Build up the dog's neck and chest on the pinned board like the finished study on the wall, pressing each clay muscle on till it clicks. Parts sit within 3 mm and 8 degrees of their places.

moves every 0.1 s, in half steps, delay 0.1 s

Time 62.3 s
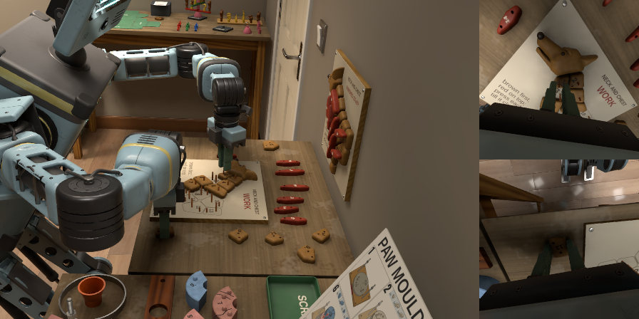C528 R466670479500600499484501599029e448606405 L498659541501600500560500420012e470609613

R500484500 L499500518500494500540
R501464502 L499498539500488500540e491496536
R507448506500504500500 L499498572500478500540e480490562
R515442511500510500500 L497498598500468500534
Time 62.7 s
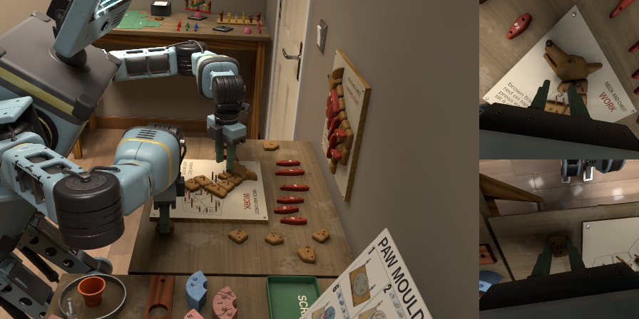C528 R466665479500600499484501599029e447605405 L498660547501600501565500424042e469609617

R537452528500514500500 L499496615500462500500
R556472542498514501500 L497500620501460502500
R575488556500516500500 L498496622501460502500
R581500562500518500500 L497498620500460500500e442498582
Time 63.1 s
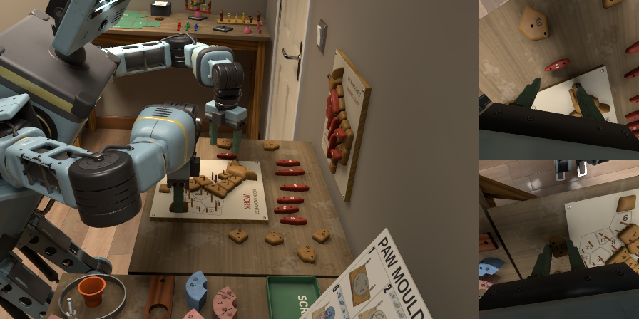C528 R475656487500600499494501600029e453599411 L497658572501600500584500446069e460609636

R574506554499516498500e545496564 L496498607500464500500e443496568
R559504545501512497500e534494551 L496496590500470500500e453500554
R542502530501508497500 L498496564500478500500e465502536
R524504516500504500500 L499500539501486502500e480500519
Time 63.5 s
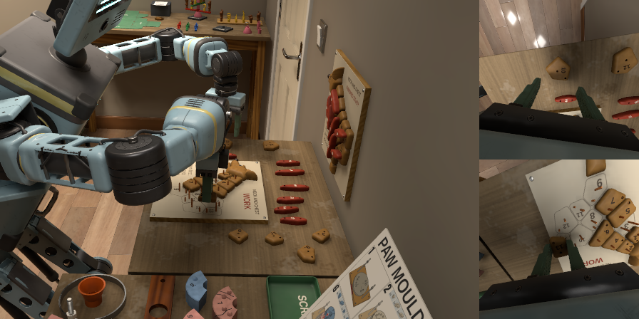C528 R490657498500600499505501600029e463598425 L497658594501600500595499469069e448609652

R511504506 L500498517
R503508503 L502500504
R500510500
R500504500
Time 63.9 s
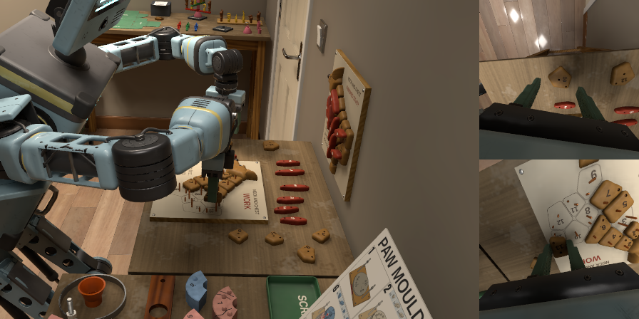C528 R492658499500600499506501600029e465598428 L496658598500600500596500473069e445609655

hold
hold
hold
R500504500e500512496 L500512500e503516501
R502508499502500499500 L500526500e501518502
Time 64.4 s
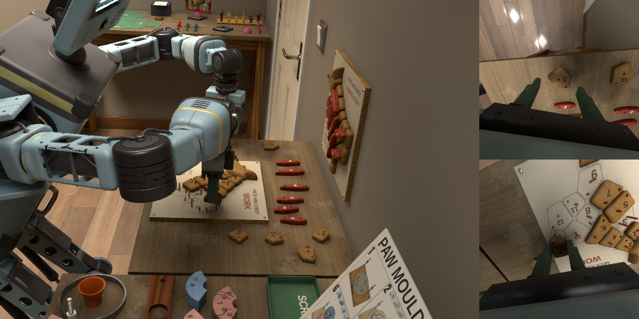C528 R492659499500600499506501600029e465598428 L497658598500600500596500473069e445609655

R501510497 L500538500e499518503
R500506500 L499542498
R498514501 L497542499
R501512502 L500528500
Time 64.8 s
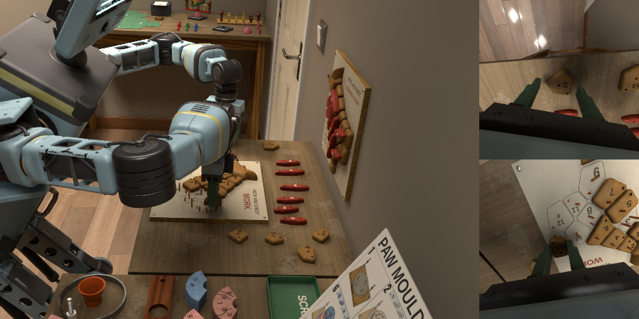C528 R492661499501600500506500600029e465600427 L496667598500600500596500473069e445613655

R500508500 L500514500
L500504500
hold
hold
R500508500 L500500500500500500460
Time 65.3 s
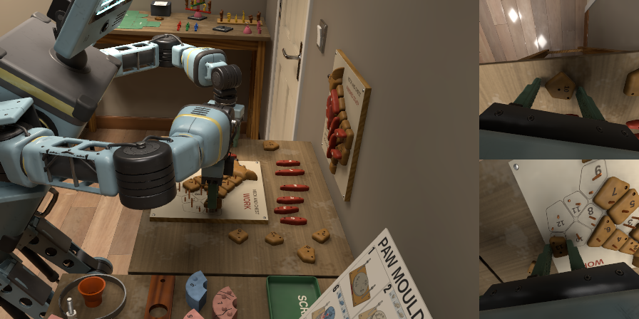C528 R492662499501600500506500600029e465601427 L496669598500600500596500473069e445615655

R500518500 L500500500500500500460
R500522500 L500500500500500500460
R500522500 L500500500500500500460
R500522500 L500500500500500500490
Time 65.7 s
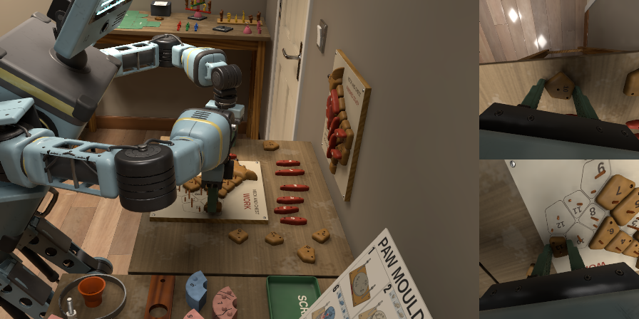C528 R492665499501600500506500600029e465603427 L496669598500600500596500473054e445615655

R500522500 L500500500500500500490
R500532500 L502500499500500500490
R500540500
R500540500
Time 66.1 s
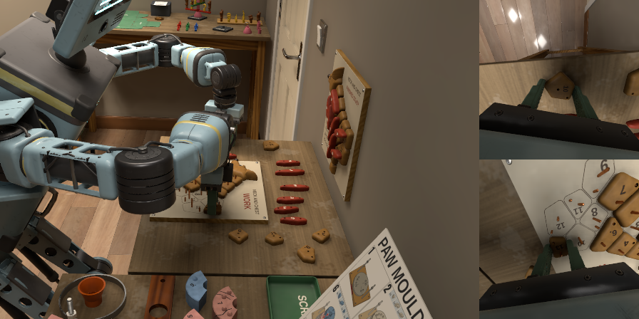C528 R492667499502600500506500600029e465604427 L496669598500600500596500473054e445615655

hold
R500514500
R500498500
R500494500
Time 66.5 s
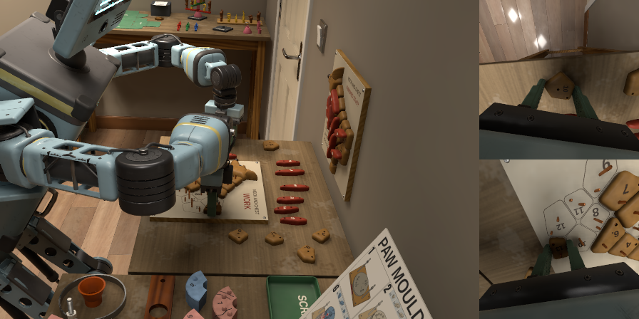C528 R492668499502600500506500600029e465605427 L496669598500600500596500473054e445615655

hold
hold
R500500500500500500500
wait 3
R500500500500500500510
R500500500500500500507
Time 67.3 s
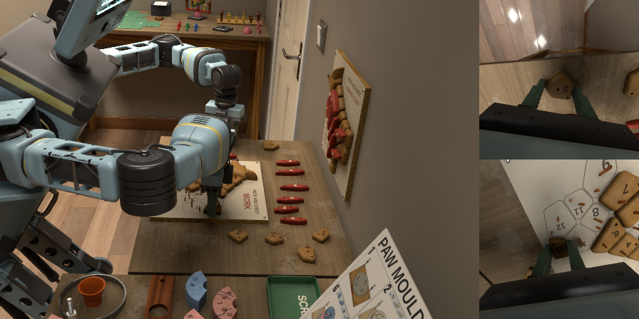C528 R492668499501600500506500600029e465605427 L497669598500600500596500473054e445615655

hold
hold
R498496501 L500494500
R500482500 L500478500
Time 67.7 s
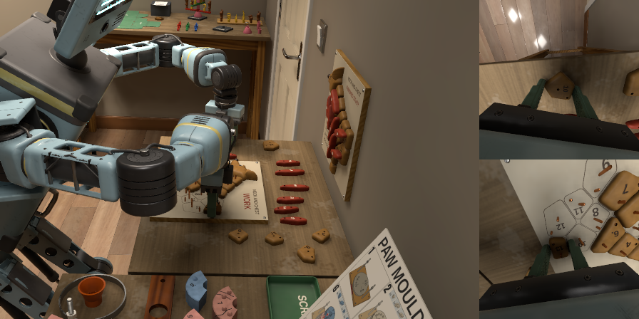C528 R492668499501600500507500600036e465605427 L497669598500600500596500473054e445615655

R499470498 L500458496
R501464497 L498438486500498500500
R512462497 L498438462500496500500
R537462491500504496500 L497456424500494500500
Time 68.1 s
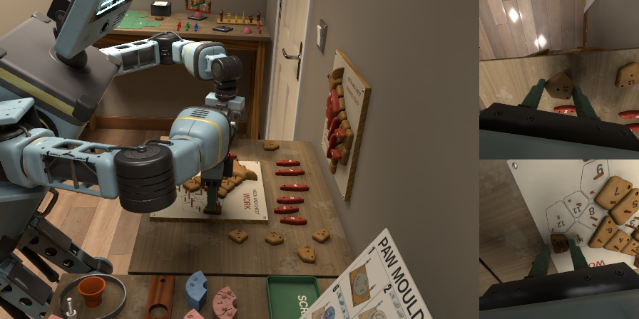C528 R492662499501600500507500600036e465602427 L496661596500600500596500473054e446612654

R568470481497508488500 L495480392500494500500e557482434
R605486472498510484500 L492494374500494500500e561484421
R628500465499510481500e510500520 L491502370500494500500e559488411
R635506465498512479500e515504526 L492504369500492500500e557494401
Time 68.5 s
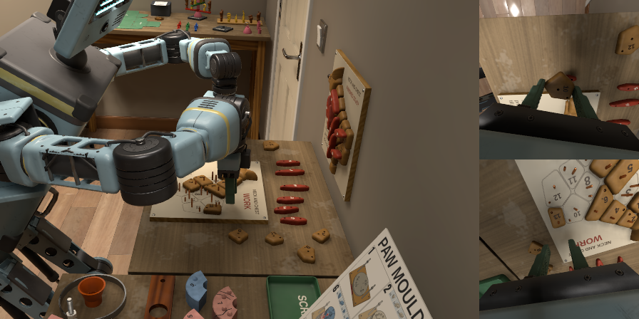C528 R507656496508600498512501599036e465600428 L495655575500600501597500478054e457607641

R635506465495512478500e518508534 L492502369498492501500e550498395
R637506464495512478500e522514543 L491502370498494501500e542494390
R632506464496512480500e523516551 L491502370499494498500e533492385
R616506468495510483500e521514552 L492504369499494498500e525496380
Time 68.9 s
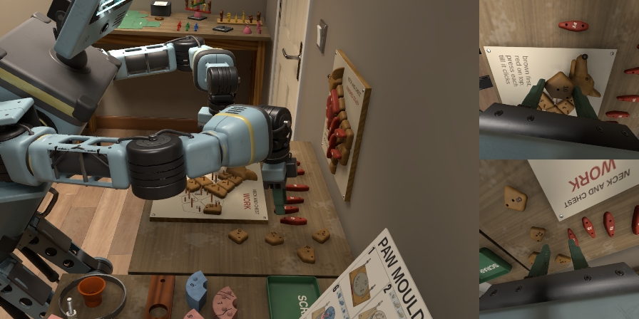C528 R537657488523597495520501598036e469602436 L494655546500600501599500483054e469606618

R593506475496508484500e518514551 L493504376498494501500e516500384
R564504483497504488500e513510538 L493502393498494501500
R537502491499502492500 L494500416499496498500
R516500498 L496500443499496498500
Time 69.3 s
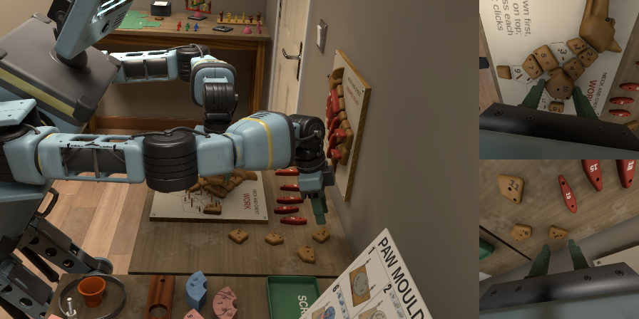C528 R557658482532594491526501596036e473605447 L492656519500600501599500488054e472605593

L498502468
L500506489
L501506497
L500506500
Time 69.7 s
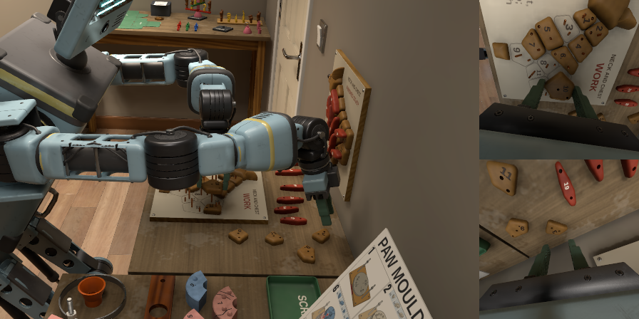C528 R559658481533594490527501596036e474605448 L491657510500600501599500490054e472606585

L500504500
hold
hold
hold
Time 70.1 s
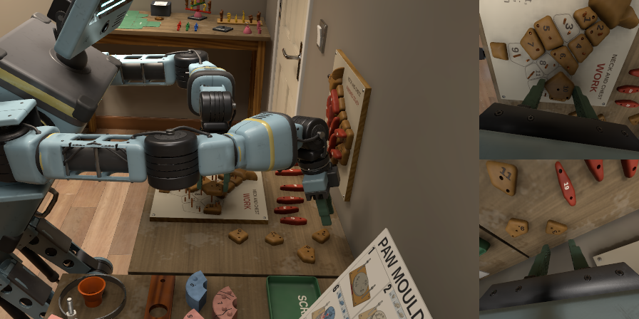C528 R559658481533594490527501596036e474605448 L491657510500600501599500490054e472607585

R500500500500500500529
hold
hold
hold
hold
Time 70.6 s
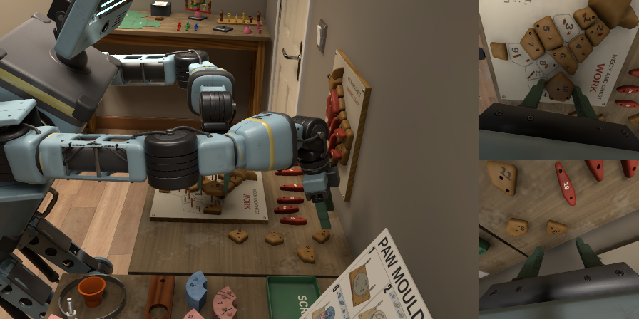C528 R559658481533594490527501596065e474605448 L491657510500600501599500490054e472607585

hold
R500506500 L500502500
R499516498 L500504500
R499530498 L500508500
R499542498 L499512498
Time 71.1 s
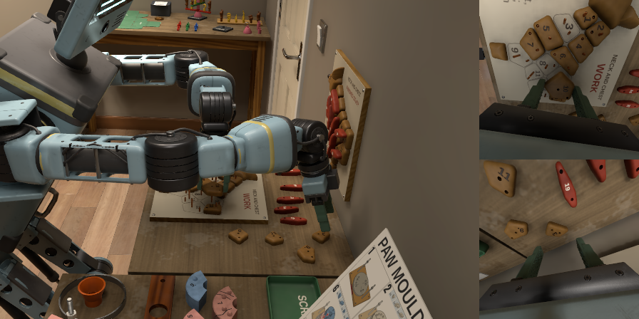C528 R559660481534594490527501596065e474606448 L491658510501600501599500490054e472607585

R497546499 L500514500
R499536498 L500512500
R500522500 L500510500
R500510500
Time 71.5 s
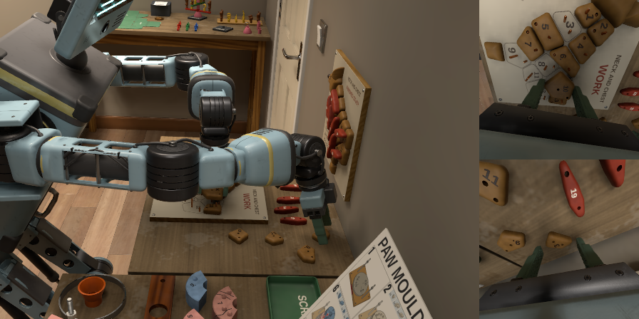C528 R559669481533594490527501596065e474610447 L491661510500600501599500490054e472608585

hold
hold
hold
R500500500500500500460 L500510500
R500500500500500500460 L500520500
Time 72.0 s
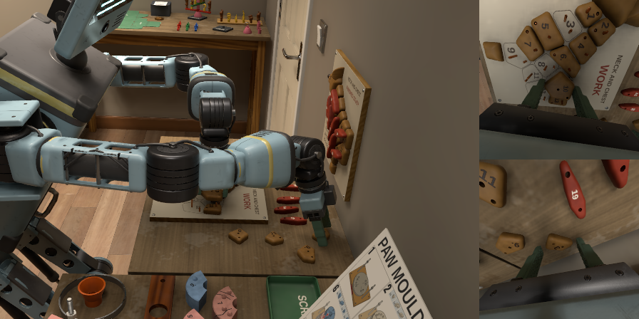C528 R559670481533594490526501596065e474611447 L491661510500600501599500490054e472609585

R500500500500500500460 L500524500
R500500500500500500490 L500524500
R500500500500500500490 L500524500
R500500500500500500490 L500526500
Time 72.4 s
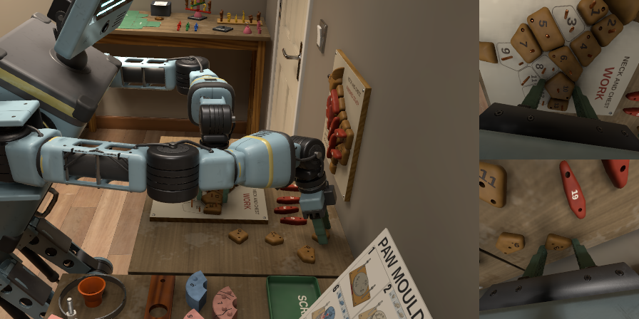C528 R559670481534594490526501596050e474611447 L491666510500600501599500490054e472611585

L500534500
L498544501e501516502
L498546501
L500536500503502501490
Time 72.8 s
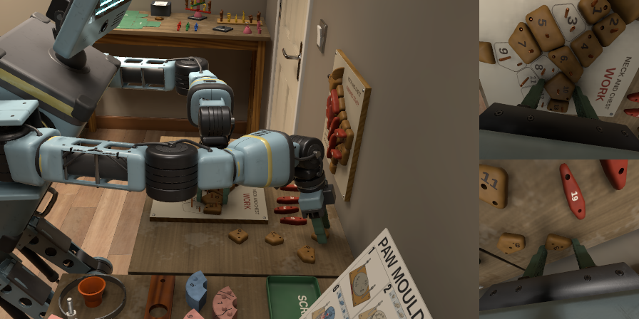C528 R558669481534594490526501596050e474611447 L491667510501600500599499490055e472612585

L500516500502502499490
L500496500500502500490
L500492500
hold
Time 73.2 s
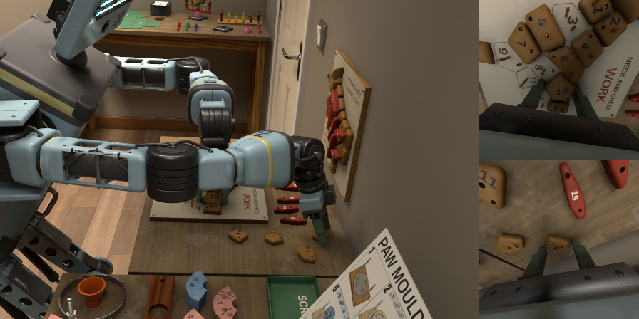C528 R559670481534594490526500596050e474611447 L491667510501600501599499490054e472612585

hold
hold
hold
L500500500500500500500
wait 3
L500500500500500500510
hold
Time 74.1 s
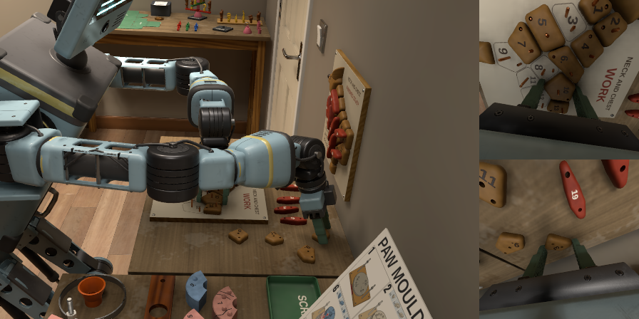C528 R559670481534594490526501596050e474611447 L491667510501600501599499490054e472612585

hold
hold
R500494500 L500496500
R500480500 L500482500
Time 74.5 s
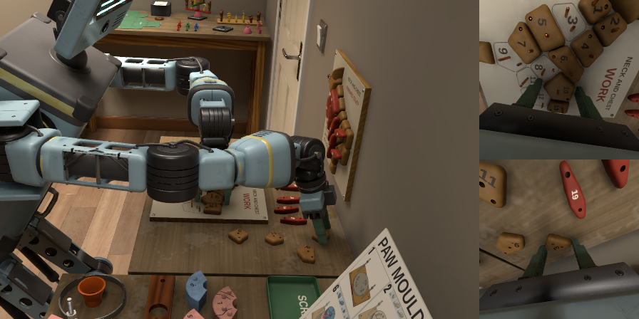C528 R559670481533594490526501596050e474611447 L492667510501600501599499490064e472612585

R499462503500496500500 L500470500
R495446509500484500500 L501464502
R480444519498470501500 L505462511
R459454536500460500500 L515462533
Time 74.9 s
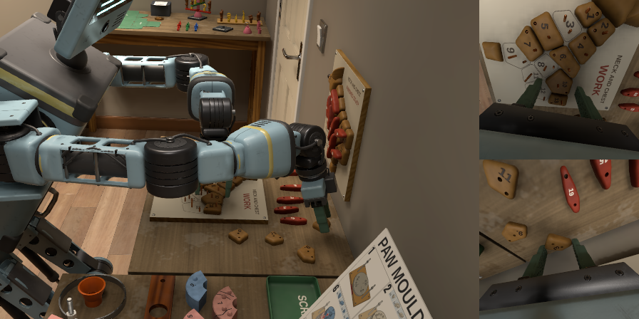C528 R558660482534594493518501598050e473608446 L492660511501600501599499490064e472609585

R440472554500454500500 L531468561500498500500
R430488563500452500500e488486466 L546486593500496500500e500488575
R427500564499452503500e489490474 L557500615500494500500
R425502565501452502500e492496480 L562506622500494500500
